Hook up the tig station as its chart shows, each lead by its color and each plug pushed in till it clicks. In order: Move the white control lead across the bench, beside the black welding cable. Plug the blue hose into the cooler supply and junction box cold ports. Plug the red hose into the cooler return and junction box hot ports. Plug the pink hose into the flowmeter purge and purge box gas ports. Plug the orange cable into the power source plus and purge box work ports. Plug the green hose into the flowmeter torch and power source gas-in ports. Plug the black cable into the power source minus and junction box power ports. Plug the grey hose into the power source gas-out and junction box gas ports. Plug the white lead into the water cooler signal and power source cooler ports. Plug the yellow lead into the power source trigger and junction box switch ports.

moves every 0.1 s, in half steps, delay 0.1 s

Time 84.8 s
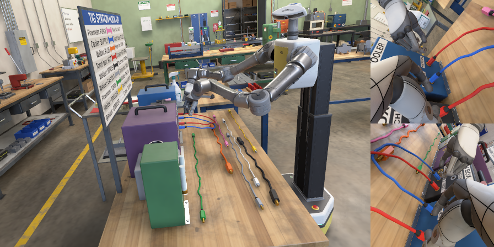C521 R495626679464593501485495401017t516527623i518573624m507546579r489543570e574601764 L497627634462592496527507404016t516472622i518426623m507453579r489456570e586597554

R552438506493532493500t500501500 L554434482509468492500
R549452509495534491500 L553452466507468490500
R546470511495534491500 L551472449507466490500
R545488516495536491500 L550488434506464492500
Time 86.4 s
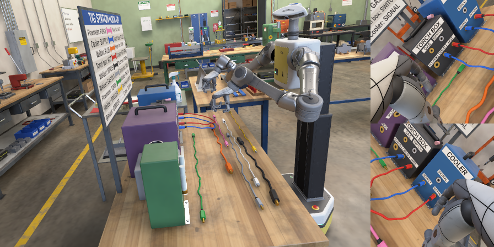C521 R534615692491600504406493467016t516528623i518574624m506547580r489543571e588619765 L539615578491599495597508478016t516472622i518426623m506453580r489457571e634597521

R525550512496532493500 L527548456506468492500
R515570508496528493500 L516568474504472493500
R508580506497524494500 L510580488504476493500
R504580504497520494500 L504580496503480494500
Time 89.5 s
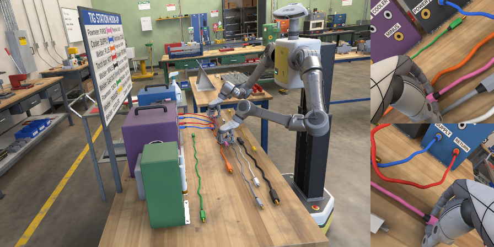C521 R538661686500600500400500496005t517536623i518568624m506547580r489543571e608638759 L543661578499600500600501505006t517465622i518433624m506453580r489457571e644623534

R504504502t502520493i503482492m501500496 Lt502481493m500500497r500500497
R503502503t502519493m500500497r500500497 L504504502t502482493m500500497r500500497
R501498501t501518493m500500497r500500497 L503500503t502482493m500500497r500500497
R501484501t501518493m500500497r500500497 L503486503t502482493i500516493m500500497r500500497
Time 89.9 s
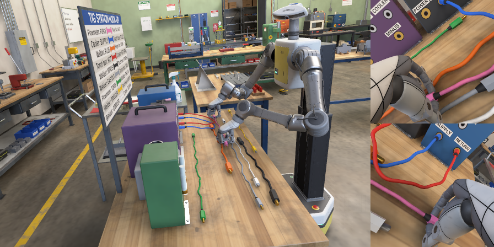C521 R538661686500600500400500496003t518538622i519566622m507547575r489543567e608638759 L543661578500600500600500505003t517463622i522435622m507453574r489457566e644623534

R501468501t501518493m500500497r500501497 L503472503t502482493m500500497r500499497
R503464503t502518493i503484493m500500497r500501497 L501464501t502481493m500500497r500499497
R503470503t502518492m500500497r500501497 L504470502t502481493m500500497r500499497
R501482501t502519492m500500497r500501497 L504480502t502481492m500499497r500499498
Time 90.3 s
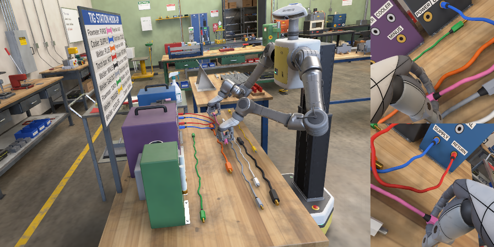C521 R538656686500600500400500496003t517537622i519566622m507547571r489544563e606637759 L543656578500600500600500505003t517464622i521436622m507453571r489456563e643620533

Rt502519492m500501498r500501498 Lt502481492
R501498501t502519492m500501498r500501499 Lt502481492r500498499
Rt502519492m500502499r500502499 Lt502481492
R503496503500498500500t502518492m500501499 L500496503500502500500t502481492
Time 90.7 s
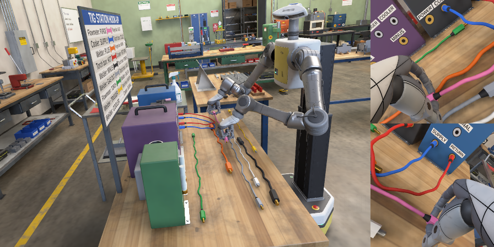C521 R538654686500600500400500496003t517537622i519566622m507548568r489546561e605636759 L543654578500600500600500505003t517463622i521436622m507452568r489454561e643620533

R503486500499494501500t502518492 L501486504499504501500t502481492
R501474499497490503500t502519492 L503474506499508501500t502481492
R503456497497484506500t502519492e482480516 L503454509498516504500t502481492
R504438493496478507500t502519492e474472522 L500436511498522504500t502481492
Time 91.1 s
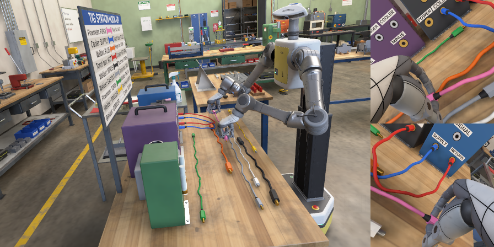C521 R538652686500600499400499492004t517537622i519566622m507548568r489547560e605635760 L543652578500600500600500502003t517463622i521436622m507452568r489453560e642618531

R503428489496470507500t502519492 L499428517497528506500t502481492
R499428487494466508500t502519492 L496428523497532506500t502481492
R493436484494464511500t502519492 L492434529498534507500t502481492
R491448481494464511500t502519492 L489446535498536507500t502481492
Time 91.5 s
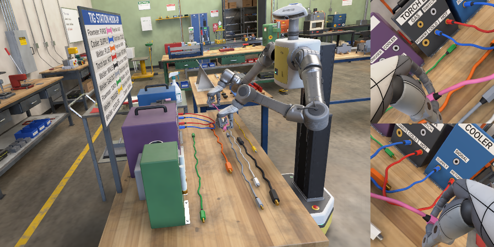C521 R538636683493600495405492468004t517537622i519566622m507548568r489547560e597627766 L542636582494600498597505478003t517463622i521436622m507452568r489453560e637607525

R486460480494464508500t502519492 L485460539498536507500t502481492
R484470477494464508500t502519492i503485494 L482470542498534507500t502481492
R482474478493464510500t502519492 L479474545500534506500t502481492
R482476478491464511500t502518492 L479474545498534507500t502481492
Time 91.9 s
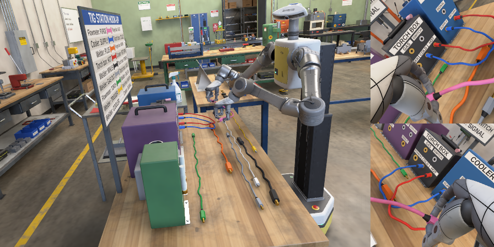C521 R534628677488599489418484444003t518537622i520566622m507548568r489547560e593621769 L538628591489599498588509453003t517463622i521436622m507452568r489453560e629602524

R482474478493466510500t502518492i501485493 L480472543498534507500t502481492
R482474478493466510500t502517493 L482472545498534507500t502481492
R482474478493464510500t502517493 L479474545498534507500t502481492
R482476478493464510500t502518493 L479474545498534507500t502481492
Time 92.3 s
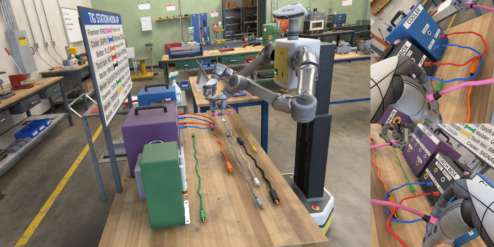C521 R530623672485597483435477428003t518538622i519566622m507548568r489547560e590617771 L534623599484599499575511434003t517463622i521436622m507452568r489453560e623598525

R482474478493464510500t502518493 L480474543498534507500t502481492
R482476478493464510500t502518492 L480474543498534507500t502481492
R481476477493464510500t502518492 L480472543498534507500t502481492
R481474477493464510500t502518492 L480472543498534507500t502481492
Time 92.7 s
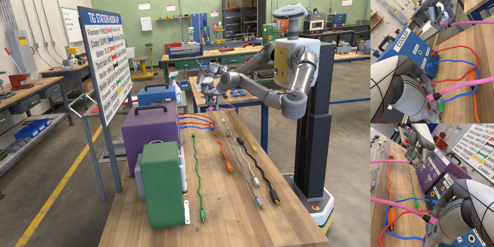C521 R526618667484595474459470414003t518538622i519566622m507548568r489547560e585608773 L528618609479598502554513417003t517464622i521436622m507452568r489453560e613594528

R482474478493464510500t502518493 L480474543498534507500t502481492
R482476478493466510500t502518493 L480474543497532506500t502481492
R482478481494470508500t502518492 L482476539497528506500t502481492
R485480484496474507500t502518492 L486478532498524504500t502481492
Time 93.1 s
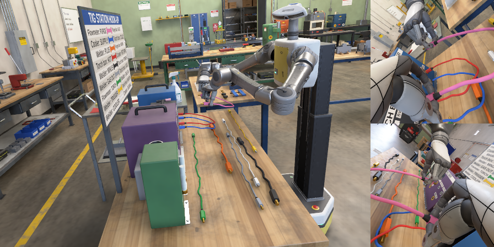C521 R522613661485593466486464408003t518538622i519566622m507548568r489547560e578600772 L524613618475597506531513406003t517464622i521436622m507452568r489453560e603590533

R492484488497480506500t502518492 L491484522500518503500t502481492
R497490491497486503500t502518493 L495490515500512503500t502481492
Rt502518493 L500494508500506503500t502481492
R501496499t502518492 Lt502481492
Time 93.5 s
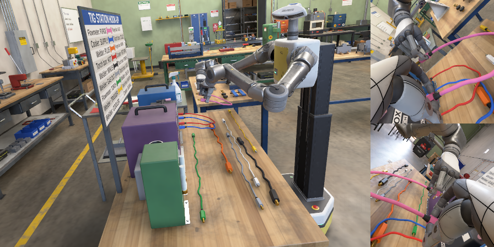C521 R519610658487591461503461408003t518538622i519566622m507548568r489547560e574596768 L520610624474596509516513402003t517463622i521436622m507452568r489453560e597588537

Rt502518492 Lt502481492
Rt502518492 Lt502481492
Rt502518492 Lt502481492
Rt502518492 Lt502481492
Rt502518492 L503500500t502481492
R504500502t502518493 Lt502481492
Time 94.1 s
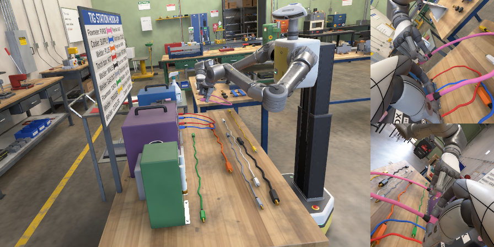C521 R519609658487591461502461408003t518538622i519566622m507548568r489547560e574596768 L520610624473596509516513402003t517464622i521436622m507452568r489453560e597588537

Rt502518493 Lt502481492
Rt502518492 Lt502481492
R501498501t502518492 Lt502481492
Rt502518492 Lt502481492
Rt502518492 Lt502481492
Rt502518492 Lt502481492 B500502500
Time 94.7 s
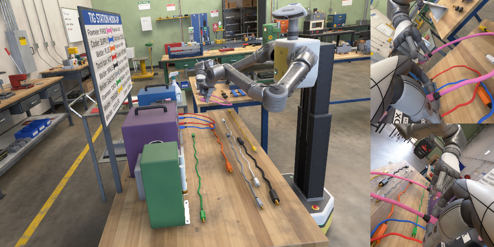C521 R519610658487591461502461408003t518538622i519566622m507548568r489547560e574596768 L521610624473596509516513402003t517464622i521436622m507452568r489453560e597588537

Rt502518492 Lt502481492 B500507500
Rt502518492 Lt502481492 B501513500
Rt502518493 Lt502481492 B501520500
Rt501518493 Lt502481492 B501526500
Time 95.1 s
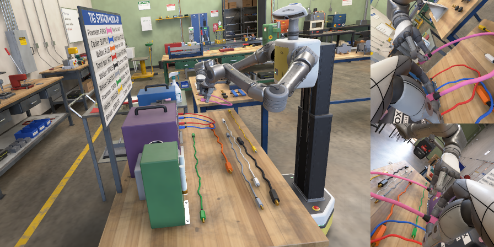C521 R519610655487591460502460408003t518538622i519566622m507548568r489547560e574596763 L521610621473596508516513402003t517464622i521436622m507452568r489453560e597588532

Rt501518492 Lt502481492 B501532500
Rt502518492 Lt502481492 B502538500
Rt502518492 L503498497t502481492 B502544500
Rt501518492 Lt502481492 B502548500
